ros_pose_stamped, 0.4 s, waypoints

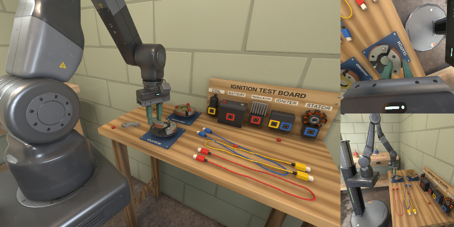R 374 16 82, 0 0 -100, -98 18 0, 27. Camera 39 -382 354, 66 62 -43, 69 -72 1
pose: {position: {x: 0.3739, y: 0.0164, z: 0.0815}, orientation: {x: 0.640, y: -0.768, z: 0.000, w: 0.002}}
gripper: {position: 0.0268}

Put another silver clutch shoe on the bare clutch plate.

pose: {position: {x: 0.3736, y: 0.0167, z: 0.0803}, orientation: {x: 0.641, y: -0.767, z: 0.001, w: 0.002}}
gripper: {position: 0.0001}
